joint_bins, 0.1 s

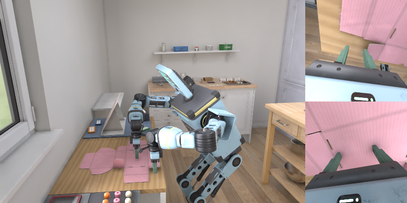R joints 132 14 -108 92 -82 74 -90, 509 -23 815, 1 0 -100, 25 97 0, 95. L joints 137 52 -108 115 -86 80 -132, 471 245 842, 1 1 -100, -25 -97 -1, 43. Torso joints 323. Base. Camera 821 1338 1567, -29 -92 -27, -95 31 -3

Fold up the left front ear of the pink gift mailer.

126 127 127 127 127 127 128 223 125 126 133 129 128 131 132 106 131 128 128 128
